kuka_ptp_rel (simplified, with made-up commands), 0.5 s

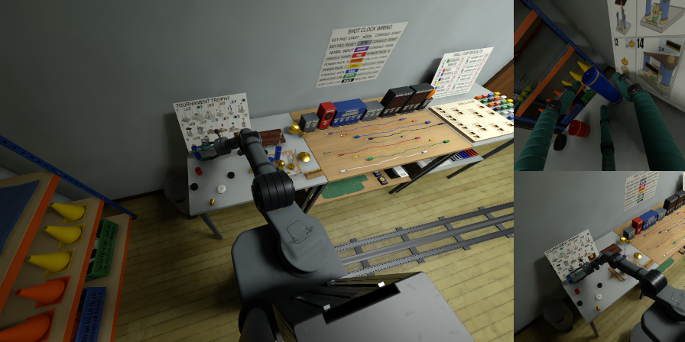R joints -14 16 100 41 67 77 20, 742 291 822, 27 90 -34, 96 -29 1, 75. Torso joints 791. Base. Head -17 56. Camera 8 148 1613, 53 -16 -83, -29 -96 0

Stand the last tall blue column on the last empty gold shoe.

PTP_REL {A1 1.37, A2 -3.95, A3 3.64, A4 -7.29, A5 0.88, A6 -2.04, A7 4.78}
